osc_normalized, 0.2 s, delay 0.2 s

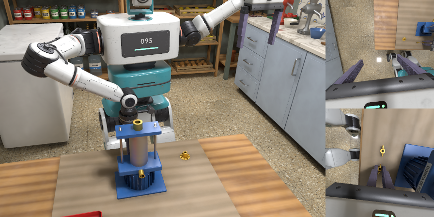R 345 -137 26, 0 0 -100, 99 -14 0, 16. L 379 347 448, 0 0 -100, 0 -100 0, 128. Base. Camera 1165 -334 732, -80 32 -50, 36 93 2

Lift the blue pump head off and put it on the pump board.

[-0.005, -0.001, 0.046, 0.000, 0.000, 0.000, 0.58, 0.000, 0.000, 0.000, 0.000, 0.000, 0.000, -1.00, 0.000, 0.000, 0.000]
